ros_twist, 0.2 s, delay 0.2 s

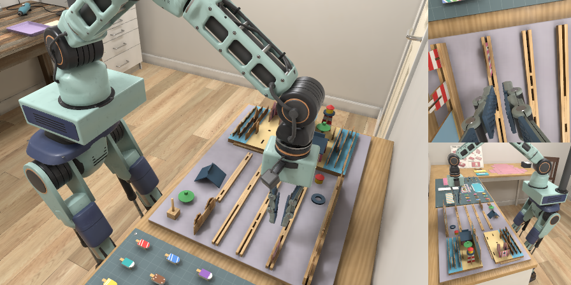R 620 -65 103, 0 0 -100, -99 -12 0, 13. Base. Camera 718 -564 662, -37 71 -60, 88 47 1

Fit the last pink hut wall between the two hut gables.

twist: {linear: {x: 0.017, y: -0.049, z: -0.089}, angular: {x: -0.03, y: -0.01, z: -0.13}}
gripper: {position: 0.013}
cmd_vel: {linear: {x: 0.000, y: 0.000}, angular: {z: 0.00}}
